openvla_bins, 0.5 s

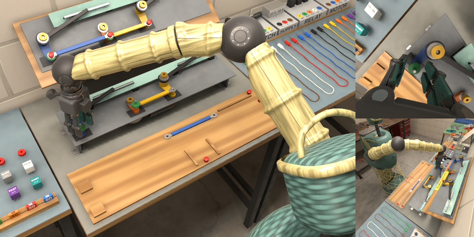R -311 20 1297, -3 66 75, 46 -66 59, 45. Camera 1120, 3 -66 -75

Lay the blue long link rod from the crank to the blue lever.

134 114 115 128 126 125 67
